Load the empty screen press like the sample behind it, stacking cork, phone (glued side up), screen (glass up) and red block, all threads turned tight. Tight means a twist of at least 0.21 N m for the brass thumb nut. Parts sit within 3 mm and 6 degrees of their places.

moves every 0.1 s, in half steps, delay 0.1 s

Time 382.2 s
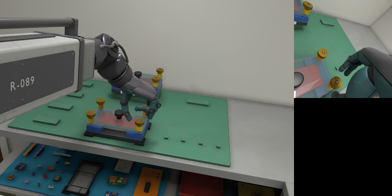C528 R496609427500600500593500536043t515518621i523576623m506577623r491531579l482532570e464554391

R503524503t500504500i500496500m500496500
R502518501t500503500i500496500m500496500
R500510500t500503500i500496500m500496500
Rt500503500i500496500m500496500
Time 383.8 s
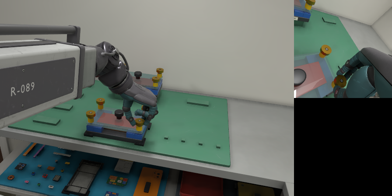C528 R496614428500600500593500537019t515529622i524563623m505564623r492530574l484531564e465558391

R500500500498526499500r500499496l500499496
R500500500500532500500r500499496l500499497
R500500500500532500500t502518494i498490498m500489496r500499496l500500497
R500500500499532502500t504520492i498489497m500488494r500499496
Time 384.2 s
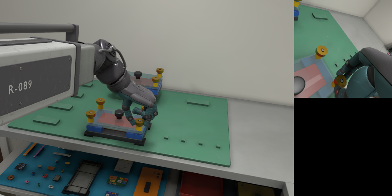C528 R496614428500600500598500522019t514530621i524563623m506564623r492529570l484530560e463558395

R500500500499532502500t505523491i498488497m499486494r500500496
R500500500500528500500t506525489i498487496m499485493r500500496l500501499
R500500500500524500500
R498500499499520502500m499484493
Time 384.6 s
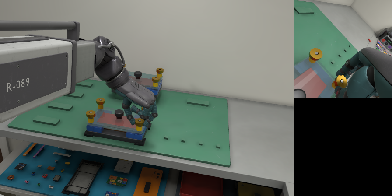C528 R497614428500600500600500498018t512530621i525561623m507565623r492528566l483531557e462558400

R500500497497518500500t508525490i497489497r500501498
R500500497498516499500
R500500497500512500500t510525490
R500500497499508502500
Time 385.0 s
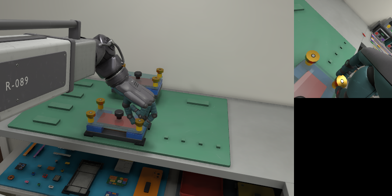C528 R497614428501600500599499486018t511530621i525561623m508566623r492529564l483531556e462558404

R500500497499506502500
R500500497500508500500t511525489m498482492r500500498
R500500497500508500500
R500500497500508500500
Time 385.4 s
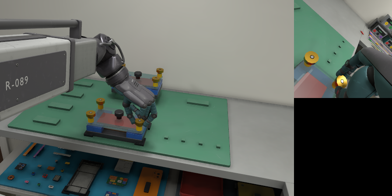C528 R497614428500600500598500482018t512530621i525561622m508566623r492529564l483531556e462558406

R500500497500508500500t512525489
R500500497499508502500
R498500496499508502500
R500500500500498500500
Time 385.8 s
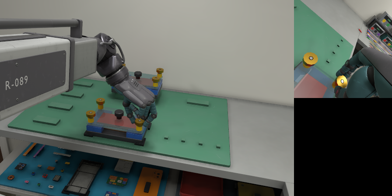C528 R497614428500600500597500478018t513530621i525561622m508566623r492529564l483531556e463558407

Rt512525489m497481492
hold
hold
hold
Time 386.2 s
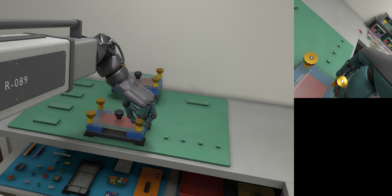C528 R497614428501600500598500480017t515530621i525561623m505564623r492529564l483531556e462558406

Rt506515495i498494498m501491496r500500499
R500502500t500501500i500499500m500499500r500500499
R500500500t500499500i500501500m500501500r499500500l500500499
Rr499500500l500500499
Rt501500500i499501500m500501500r500500499l500500501
R500498500t501499500i500501500r501500500l500500501
R499474502t501496499i500507500m500504499
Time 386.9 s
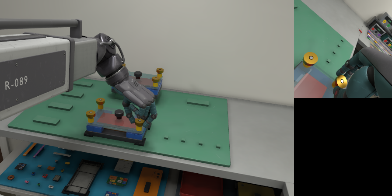C528 R497614428500600500598500479022t515528622i525563623m505567623r492529564l483531556e462558407

R492452509500496500500t500492499i500510499m501507499r500500505l500500506
R462454536500480500500t500491500i499513499m501510500r499501510l501499507
R431474562500462500500i499508500m501507500l500500506
R414492576500454500500t500497501l500501507
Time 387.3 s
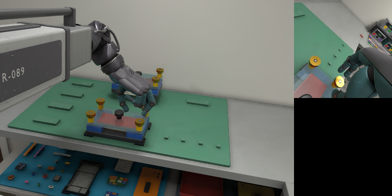C528 R491606433500600500599500489040t515520621i525575622m506575623r492529571l483530562e460552407

R412504578500454500500r499502505l499502507
R420512571502458501500r500501503l500501503
R431514562502462501500r500501502l500501502
R444512550502470501500r500500501l500501502
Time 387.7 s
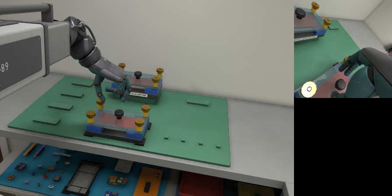C528 R474607448501600500598499521044t515518622i524577623m506577623r491531577l482532568e446552413

R456510539502476501500l500500503
R471510528500484500500l500500502
R484510515500490500500
R494506508
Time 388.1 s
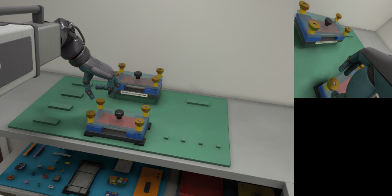C528 R466609455501600500594499535044t515518622i524577623m506577623r491531578l482532570e440554417

hold
hold
hold
R500512500499498502500t500503500i500496500m500497500
R500524500500496503500t500505500i500495500m500495500
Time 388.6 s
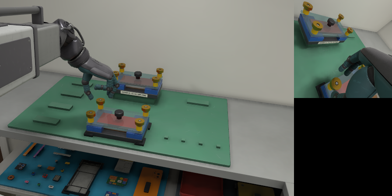C528 R465609455501600500593499537044t515518622i524577623m506577623r491531578l482532570e439555417

R499526502i500495500
R500518500500498500500t500504500i500495500m500495500
R502510501t500504500i500495500m500496500
Rt500504500i500495500m500496500
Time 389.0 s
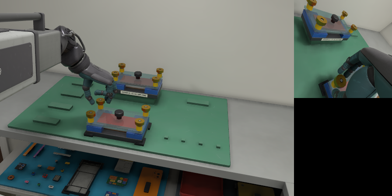C528 R465614455500600500592500539032t515523622i524570623m506571623r491531578l482532570e439558417

Rt500504500i500495500m500496500
Rt500504500i500495500m500496500
Rt500505500i500494499m500496500
Rt500505500i499499500m500496500
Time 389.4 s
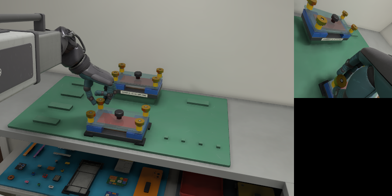C528 R465614455500600500592500539023t515528622i524565623m506566623r491531578l482532570e440559417

Rt500500499m500495500
Rt500506498i499496499m500498499
Rt501516495i499490498m500494497r500499497l501500498
Rt502521493i499488497m500492496r500499496l501499496
Rr500499496l502499496
Ri498488497m500491497r500499496l502499496
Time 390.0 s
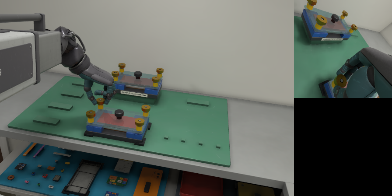C528 R465614455500600500592500539019t515530622i525564623m506564622r492530576l483531567e440559417

R499500502500502500500r500499496l501499496
R499498502500514500500t502520492r500499496l501499496
R500498500500526500500m500490496r500499496l501499496
R502500501500532500500t504523491i497486496m499489495r500499496
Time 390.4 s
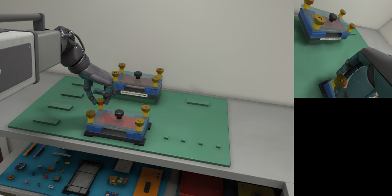C528 R465614455500600500595500532019t514530622i525564623m506564623r492529572l484530562e439559418

R502500501500532500500m499488495r500499496l500500498
R502498501499534502500t505518493i498489497m499490496r500499496
R500498500499532502500t507521492i498488497m500489495r500500496l500501499
R500500500500528500500t508524491i497487497m500488495l500501499
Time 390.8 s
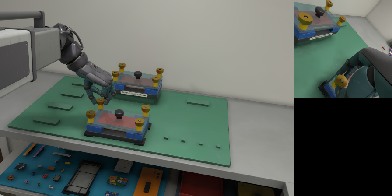C528 R465614456499600500600500509018t512530622i525563623m506564623r492528568l484530559e437559424

R500498500500522500500t509526489i497486496m499486494r500500497l500501499
R500498500498520499500r500500497
R500500500498520499500t510526489i497485496
R500500500499520502500
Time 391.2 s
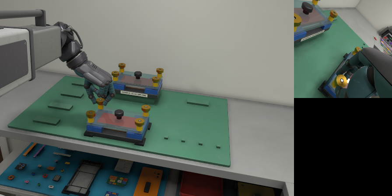C528 R465614455500600500600500492018t512531622i525563623m505564623r492528565l483531557e436559429

R500498500499520502500
R502498501500518500500
R500500500500518500500
R500500500500514500500
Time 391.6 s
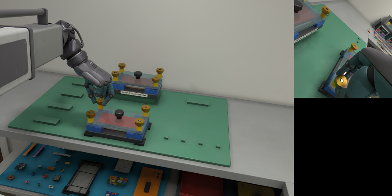C528 R465614455500600500598500479018t512531622i525563623m505564623r492528565l483531557e436559433

R500498500500510500500t511526489r500501498
R500498500500508500500
R500500500499508502500
R500500500499508502500
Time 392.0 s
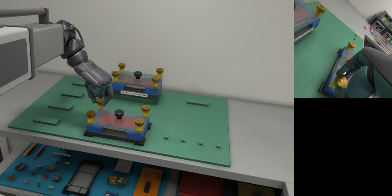C528 R465614455500600500596500472018t512531622i525563623m505564623r492529564l483531557e436559435

R502498501500508500500
R502498501500508500500t512526488i496484495
R500500500500506500500
R500500500500506500500
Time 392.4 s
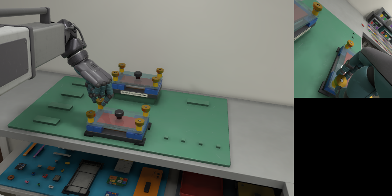C528 R465614455500600500595500468018t513531622i524563623m505564623r492529564l483531557e437559436

R500498500500508500500
R502498501500508500500
R502498501500508500500
R502498501500508500500
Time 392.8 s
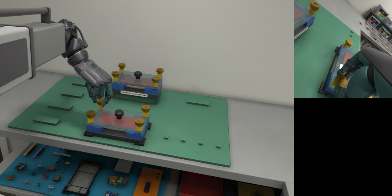C528 R465614455500600500593500464018t514531622i524564623m505563623r492529564l483531557e437559437

R502498501499508502500
R500498500499508502500
R500500500500508500500
R502498501500508500500
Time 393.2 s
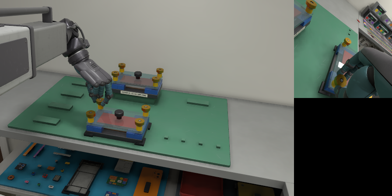C528 R465614455500600500591500459018t514531622i524564623m505563623r492529564l483531557e437559439

R502498501500508500500
R502498501500508500500
R500498500500508500500
R500498500500508500500
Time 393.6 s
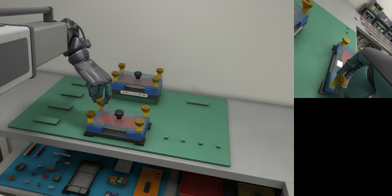C528 R465614455500600500590500456018t514531622i524564623m505563623r492529564l483531557e438559440

R502498501500508500500
R502498501500508500500
R500498500500508500500
R500498500500508500500t512527488
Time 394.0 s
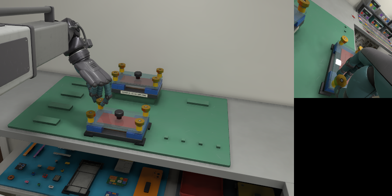C528 R465614455500600500587500451018t514530622i524564623m505563623r492529564l483531557e438559441

R502498501499508502500
R502498501499508502500
R500498500500508500500
R500498500500508500500
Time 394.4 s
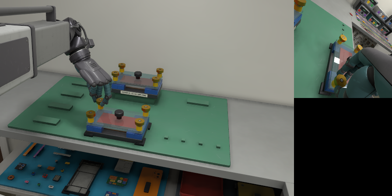C528 R465614455500600500585500447018t514530622i524564623m505563623r492529564l483531557e439559443

R502498501500508500500
R502498501500508500500
R502498501500508500500
R502500501500508500500
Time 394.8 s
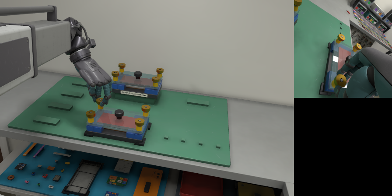C528 R465614455500600500582500443018t514530622i524564623m505563623r492529564l483531557e439559444

R500500500500508500500
R500498500500508500500
R502498501500508500500
R502498501502512501500
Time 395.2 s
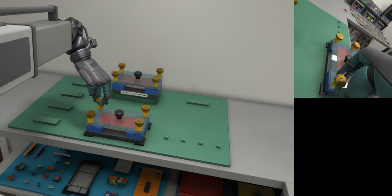C528 R465614455500600500580500439018t514530622i524564623m505563622r492529564l483531557e439559445

R502498501502518501500t513527488
R502498501499522502500
R502500501499522502500
R500500500500520500500
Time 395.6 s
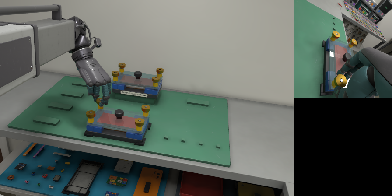C528 R465614456500600500572500430019t513530622i524564623m505564623r492529564l483531557e441559447

R498498499500520500500
R498498499500520500500t502524490m500486493
R498498499499520502500
R497498497499520502500
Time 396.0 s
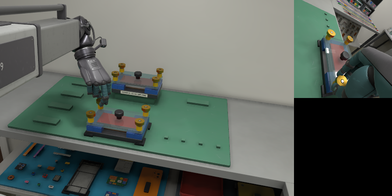C528 R465614456500600501563500422017t521531622i523562623m505564623r492529564l483531557e443559450

R497498497500520500500t503524490i498487496m500485493
R496498499500516500500
R494500498499512502500
R500498500500496500500
